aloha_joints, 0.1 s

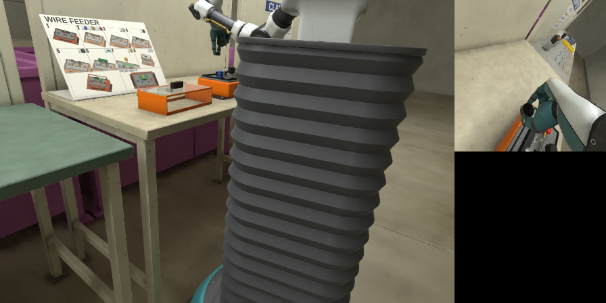R joints 35 29 76 -13 -103 70, 485 -547 1015, 0 0 -100, 1 -100 0, 16, tips 15 24 124, 15 65 126, 7 45 63, -10 43 56, -22 42 51. Torso joints 417. Base. Camera -84 706 1089, 33 -86 -38, -92 -38 6
[0.608, 0.500, 1.331, -0.228, -1.794, 1.226, 0.17, 0.015, 0.024, 0.124, 0.015, 0.065, 0.126, 0.007, 0.045, 0.063, -0.010, 0.043, 0.056, -0.022, 0.042, 0.051, 0.417, 0.000, 0.000, 0.000]

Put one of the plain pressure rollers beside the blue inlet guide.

[0.610, 0.504, 1.320, -0.222, -1.786, 1.226, 0.01, 0.016, 0.042, 0.119, 0.018, 0.047, 0.120, 0.007, 0.045, 0.063, -0.010, 0.042, 0.056, -0.021, 0.042, 0.051, 0.417, 0.012, 0.054, -0.062]
